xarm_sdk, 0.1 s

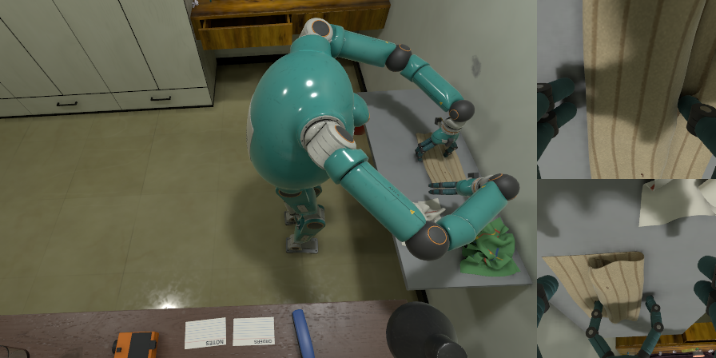R 478 -224 906, -1 49 -87, -100 0 1, 118, tips 0 -68 145, 12 67 146, -12 67 147. L 489 -42 851, 0 -2 -100, 100 1 0, 87, tips 0 53 146, 12 -51 147, -12 -51 146. Base. Camera -124 -741 1840, -3 53 -85, 100 -2 -5
right.set_servo_cartesian([478.2, -224.3, 906.0, 179.5, 29.7, -90.3])
right.set_gripper_position(798)
right.move_thumb(0.0, -68.3, 145.4)
right.move_index(11.5, 67.2, 146.5)
right.move_middle(-11.5, 67.1, 146.6)
left.set_servo_cartesian([489.1, -42.1, 851.5, -179.9, 1.3, 90.5])
left.set_gripper_position(589)
left.move_thumb(0.0, 53.2, 145.5)
left.move_index(11.5, -51.3, 146.6)
left.move_middle(-11.5, -51.4, 146.4)
base.move(0.0, 0.0, 0.0)

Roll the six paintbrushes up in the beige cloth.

right.set_servo_cartesian([478.1, -224.2, 906.0, 179.5, 29.7, -90.3])
right.set_gripper_position(800)
right.move_thumb(0.0, -68.7, 145.4)
right.move_index(11.5, 67.6, 146.7)
right.move_middle(-11.5, 67.6, 147.0)
left.set_servo_cartesian([485.0, -41.1, 851.5, -179.4, 1.3, 90.5])
left.set_gripper_position(594)
left.move_thumb(0.0, 53.2, 145.7)
left.move_index(11.5, -51.9, 146.4)
left.move_middle(-11.5, -51.8, 146.4)
